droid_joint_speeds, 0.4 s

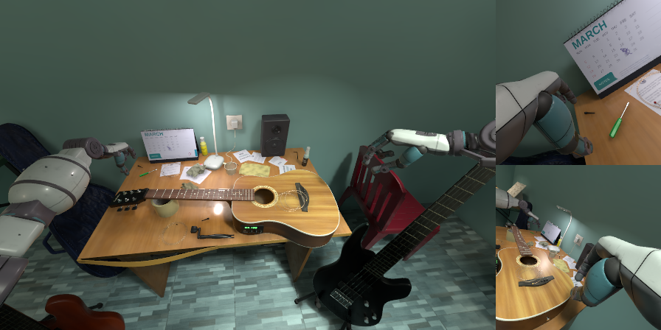R joints 12 74 22 110 114 -50 -30, 622 -446 269, 19 38 -91, 76 53 38, 4, tips 21 40 154, 24 76 155, 8 55 93. L joints 77 39 -30 56 50 -48 -3, 977 511 57, 17 -1 -99, -99 1 -17, 58, tips 22 -5 153, 22 -114 155, 8 -54 93. Torso joints 424. Base. Head -6 40. Camera 225 -9 636, 76 -8 -64, -10 -99 0

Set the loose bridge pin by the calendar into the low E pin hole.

[0.00, 0.00, 0.00, 0.00, 0.00, 0.00, 0.00, 0.96, 0.000, 0.000, 0.000, 0.000, 0.000, 0.000, 0.000, 0.000, 0.000, 0.07, -0.05, -0.01, -0.14, 0.05, -0.01, -0.12, 0.71, 0.005, -0.032, -0.047, 0.001, 0.034, -0.029, 0.000, 0.000, 0.000, 0.000, 0.000, 0.000, 0.000, 0.00, 0.00]
